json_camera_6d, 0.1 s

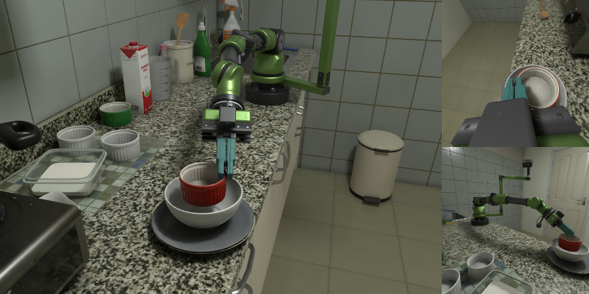R 8 45 701, -3 89 -46, -100 -4 -2, 6. Camera 476, 0 -90 -45
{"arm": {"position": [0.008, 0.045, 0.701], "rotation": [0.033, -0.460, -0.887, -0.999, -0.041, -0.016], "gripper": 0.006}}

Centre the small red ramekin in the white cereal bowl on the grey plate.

{"arm": {"position": [0.008, 0.068, 0.711], "rotation": [0.035, -0.461, -0.887, -0.999, -0.042, -0.017], "gripper": 0.000}}
